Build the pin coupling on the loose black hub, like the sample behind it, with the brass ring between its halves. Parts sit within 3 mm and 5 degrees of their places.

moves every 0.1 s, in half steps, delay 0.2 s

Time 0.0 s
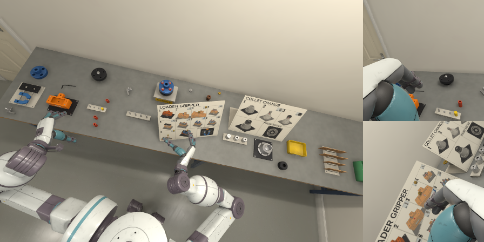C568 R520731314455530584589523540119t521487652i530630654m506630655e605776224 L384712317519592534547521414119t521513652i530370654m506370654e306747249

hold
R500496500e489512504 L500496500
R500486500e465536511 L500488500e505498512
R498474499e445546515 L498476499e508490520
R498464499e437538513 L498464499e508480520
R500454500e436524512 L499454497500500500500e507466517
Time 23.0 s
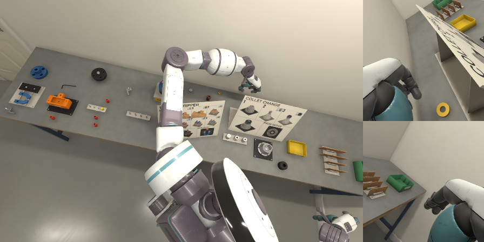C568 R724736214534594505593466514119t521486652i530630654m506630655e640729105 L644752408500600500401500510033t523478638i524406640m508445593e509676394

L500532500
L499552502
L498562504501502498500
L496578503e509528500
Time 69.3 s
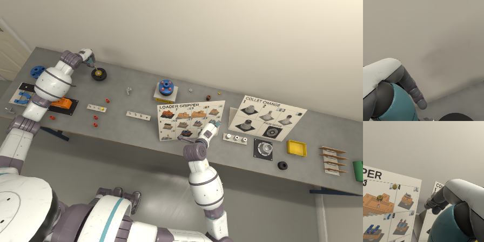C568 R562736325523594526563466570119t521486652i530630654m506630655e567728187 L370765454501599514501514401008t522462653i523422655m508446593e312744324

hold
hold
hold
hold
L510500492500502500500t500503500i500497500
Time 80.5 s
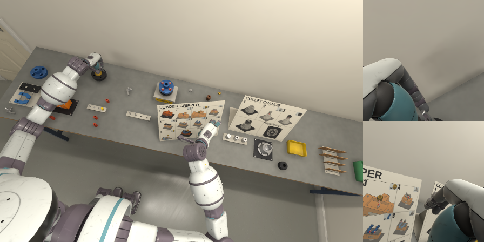C568 R562736325523594526563466570119t521486652i530630654m506630655e567728187 L383770451503598520488520403000t522457653i524431655m509444578e314748322

L500510500
L500500500
hold
L500496502
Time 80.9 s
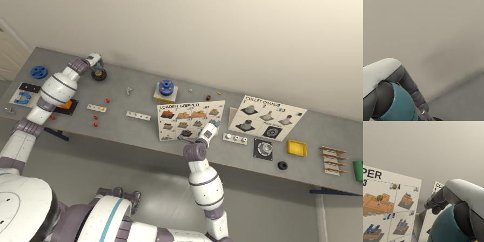C568 R562736325523594526563466570119t521486652i530630654m506630655e567728187 L383771451503598520488520403000t522456653i524431655m509444578e314748322

hold
hold
hold
L500496500
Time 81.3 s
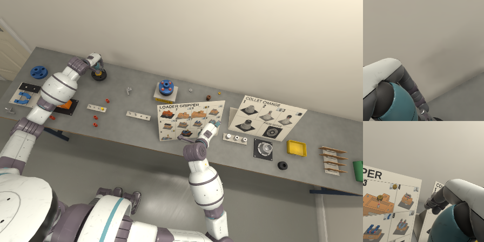C568 R562736325523594526563466570119t521486652i530630654m506630655e567728187 L383771451503598519488520403000t523456653i524431655m509444578e314748322

L500492500
L500492500
hold
hold
L500500502495498503500t500492497
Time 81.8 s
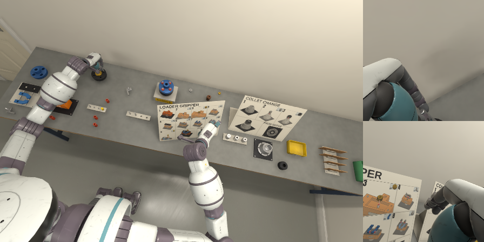C568 R562736325523594526563466570119t521486652i530630654m506630655e567728187 L383770451503598520488520403000t523456653i524431655m509444578e314747322

L500500502492498506500
L500498502492500506500
hold
L498500500498500501500
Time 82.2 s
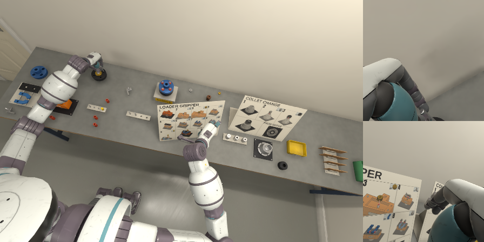C568 R562736325523594526563466570119t521486652i530630654m506630655e567728187 L383770451501599517488517402000t522456653i524431655m509444578e315746324

hold
hold
hold
hold
L500500500502500499500
